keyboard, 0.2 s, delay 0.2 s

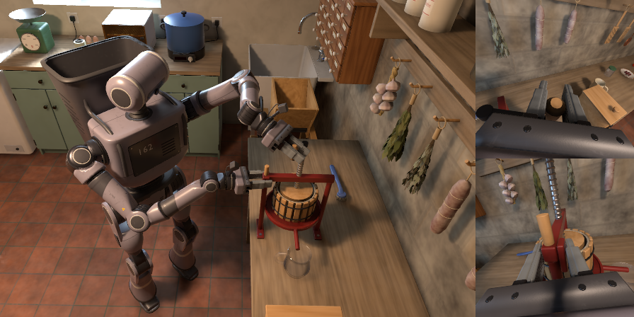R 130 897 917, 98 7 16, 16 0 -99, 38. L 216 696 819, 78 38 -49, -53 0 -85, 28. Camera 1195, 2 66 75, 100 -3 0

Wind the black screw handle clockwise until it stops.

R> x38 L> a18 f1 w44 x5
